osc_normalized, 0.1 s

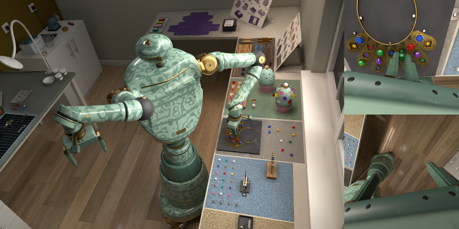R 362 -448 585, 0 0 -100, 0 -100 0, 110. L 172 328 60, 0 0 -100, 56 -83 -1, 14. Base. Camera 1184 -343 1397, -70 21 -68, 43 89 -16

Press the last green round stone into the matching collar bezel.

[0.000, 0.000, 0.000, 0.000, 0.000, 0.000, -1.00, 0.000, 0.000, 0.000, 0.000, 0.000, 0.000, 1.00, 0.000, 0.000, 0.000]
